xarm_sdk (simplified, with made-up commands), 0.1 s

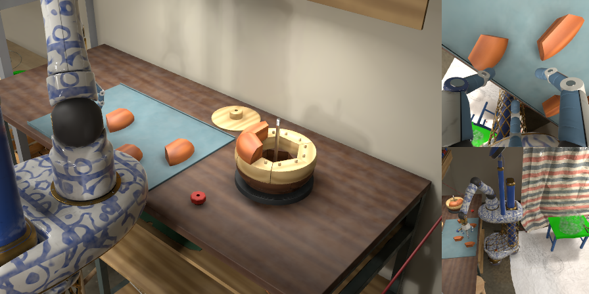R 324 374 100, 0 -1 -100, 23 -97 1, 78, tips 0 -47 147, 40 23 146, -40 23 146. Base. Camera -484 -912 918, 63 56 -54, 67 -74 1
arm.set_servo_cartesian([324.5, 374.0, 100.4, 179.3, 0.5, 13.2])
arm.set_gripper_position(464)
arm.move_thumb(0.0, -47.2, 146.8)
arm.move_index(40.1, 23.2, 146.4)
arm.move_middle(-40.5, 23.5, 146.4)
base.move(0.0, 0.0, 0.0)

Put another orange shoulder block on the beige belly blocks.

arm.set_servo_cartesian([316.7, 416.7, 89.8, 179.6, -0.1, 4.7])
arm.set_gripper_position(467)
arm.move_thumb(0.0, -47.0, 146.7)
arm.move_index(40.0, 23.5, 146.4)
arm.move_middle(-40.3, 23.8, 146.4)
